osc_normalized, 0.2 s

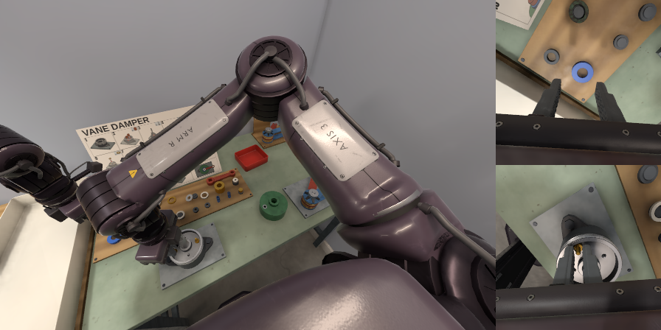R 350 89 78, 0 0 -100, 91 -41 0, 11. L 518 267 104, 0 0 -100, -84 -55 1, 45. Base. Camera 128 -33 569, 62 -30 -72, -44 -90 0

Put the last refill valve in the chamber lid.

[0.000, 0.000, 0.000, 0.000, 0.000, 0.000, 0.63, 0.000, 0.000, 0.000, 0.000, 0.000, 0.000, 0.18, 0.000, 0.000, 0.000]
